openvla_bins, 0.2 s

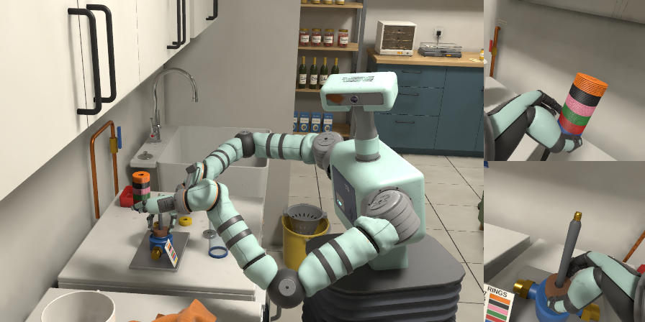R -242 204 1570, -14 97 -18, -97 -10 21, 38, tips 13 13 104, 20 63 106, 6 64 105. L -260 116 1377, -60 12 79, 76 -21 61, 25, tips 13 -13 104, 13 -63 105, 5 -38 52. Base. Camera 832, 2 -93 -36

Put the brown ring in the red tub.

128 128 128 128 128 128 72 128 129 128 128 127 128 128 127 128 128 128 128 128 128 128 31 128 128 128 128 128 128 128 128 128 128 128 128
